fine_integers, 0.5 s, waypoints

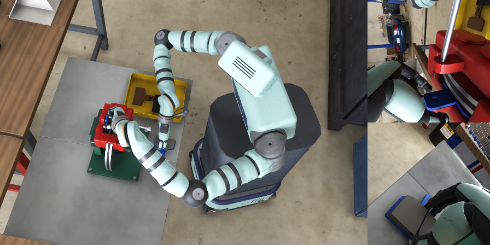R 427 -15 17, 2 3 -100, 44 90 4, 40, tips 13 13 104, 18 65 105, 4 65 105. L 642 -28 302, 61 -27 -75, 39 92 -3, 26, tips 12 -13 105, 12 -66 105, 5 -37 62. Base. Camera 622 639 1628, -17 -41 -90, -97 24 7
42724,-1519,1699,7112,30479,584,4005,1329,1251,10436,1803,6508,10515,386,6524,10498,64182,-2848,30193,4647,23803,-2119,2575,1209,-1282,10469,1234,-6556,10527,529,-3679,6197,0,0,0

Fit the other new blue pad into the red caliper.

42731,-1500,2090,7240,30432,596,2505,1513,3902,9757,1686,4644,10105,387,5411,10300,64168,-2880,33894,4604,23815,-2245,2597,1218,-1267,10470,1231,-6545,10529,530,-3686,6188,12,-17,1
